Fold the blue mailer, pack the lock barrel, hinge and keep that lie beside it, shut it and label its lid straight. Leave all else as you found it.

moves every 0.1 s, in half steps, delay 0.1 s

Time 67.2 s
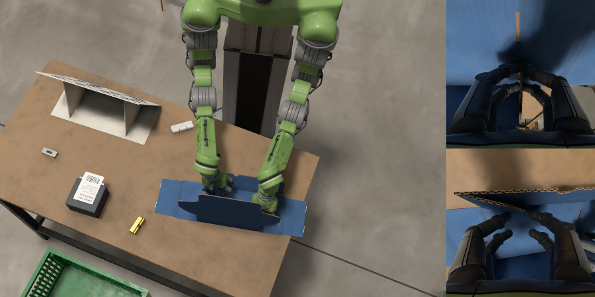C565 R502957422517598500597483485029t518478646i518523647m482523646r482477646e486915494 L540964395495596473598500481000t519507643i518494643m482494641r482507642e569920482

R445450479494500501500t500499500
R445440497489500502500t500493501i500506500m500507500r500494500
R455430501485502503500t500488501i500512500m500512500r500489500e485470515
R466442495489502506500m500511500r500489500e492468509 Le497508493
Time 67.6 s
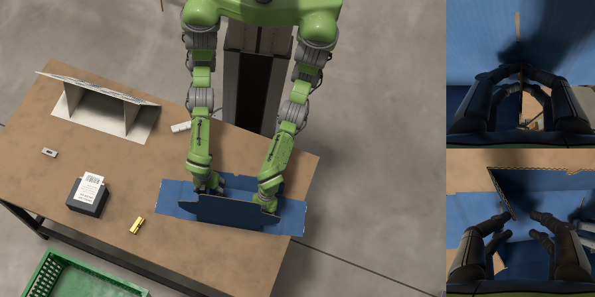C565 R491946418517598495598483486036t518473647i518526647m482526646r482474646e483909494 L540964395495596473598500481000t519507643i518494643m482494641r482507642e569920483

R475474485496500511500t500494500r500493500e499478494
R480502480503500517500
R482504476503500517500
R488502481501502515500
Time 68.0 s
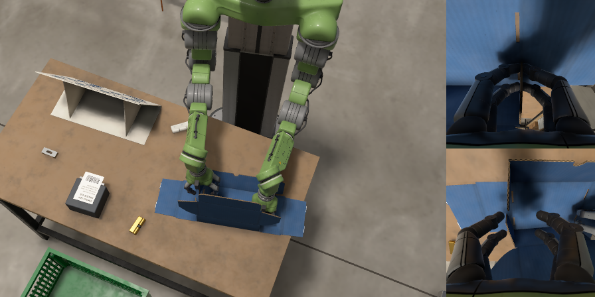C565 R486941415508599492599491486053t518465647i518534647m482534646r482465646e483906491 L540964395495596473598500481000t519507643i518494643m482494641r482507642e569921482

R494502491
hold
R500500500500500500500
hold
